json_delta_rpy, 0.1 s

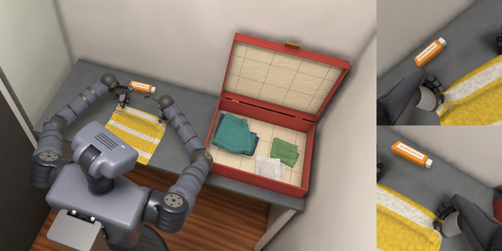R 613 8 20, -30 15 -94, 95 -8 -31, 8, tips 16 36 123, 21 58 125, 4 60 125, -13 55 122, -28 57 109. L 627 217 19, -33 -10 -94, -94 6 33, 5, tips 15 -39 122, 21 -58 124, 4 -60 124, -13 -56 122, -28 -58 110. Base. Camera -316 -332 1484, 54 12 -83, 31 -95 7

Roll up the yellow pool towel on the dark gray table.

{"right": {"position": {"x": -0.9, "y": 0.1, "z": -0.3}, "grip": 0.00, "thumb": {"thumb_x": 1.0, "thumb_y": 9.8, "thumb_z": -3.7}, "index": {"index_x": 0.0, "index_y": -5.9, "index_z": -1.9}, "middle": {"middle_x": 0.9, "middle_y": -3.0, "middle_z": -0.7}, "ring": {"ring_x": 0.0, "ring_y": -1.3, "ring_z": 0.1}, "little": {"little_x": 0.9, "little_y": -2.3, "little_z": 0.0}}, "left": {"grip": 0.00, "thumb": {"thumb_x": 0.8, "thumb_y": -9.7, "thumb_z": -3.7}, "index": {"index_x": -0.5, "index_y": 4.9, "index_z": -1.9}, "middle": {"middle_x": 0.9, "middle_y": 3.1, "middle_z": -0.2}}}
